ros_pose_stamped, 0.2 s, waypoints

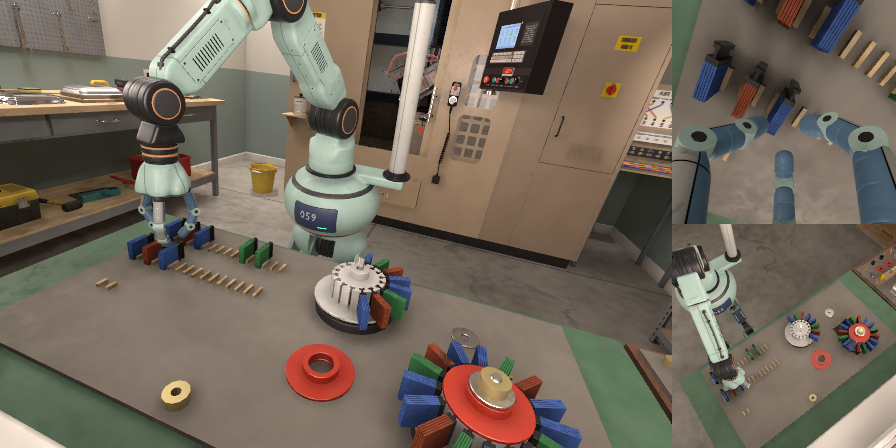R 501 -134 884, -1 0 -100, -1 100 0, 32, tips 0 -24 147, 21 12 146, -21 12 147. Base. Camera 971 350 1208, -88 -26 -40, -33 94 11
pose: {position: {x: 0.5008, y: -0.1337, z: 0.8837}, orientation: {x: 0.003, y: -1.000, z: 0.000, w: 0.003}}
gripper: {position: 0.0321}
thumb: {thumb_x: 0.0000, thumb_y: -0.0241, thumb_z: 0.1466}
index: {index_x: 0.0210, index_y: 0.0117, index_z: 0.1462}
middle: {middle_x: -0.0207, middle_y: 0.0121, middle_z: 0.1466}
base: {forward: 0.0000, left: 0.0000, turn_left: 0.000}

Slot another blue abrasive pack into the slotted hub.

pose: {position: {x: 0.5021, y: -0.1344, z: 0.8575}, orientation: {x: 0.002, y: -1.000, z: 0.001, w: 0.003}}
gripper: {position: 0.0228}
thumb: {thumb_x: 0.0000, thumb_y: -0.0191, thumb_z: 0.1467}
index: {index_x: 0.0170, index_y: 0.0097, index_z: 0.1462}
middle: {middle_x: -0.0167, middle_y: 0.0091, middle_z: 0.1466}
base: {forward: -0.0004, left: -0.0001, turn_left: 0.000}
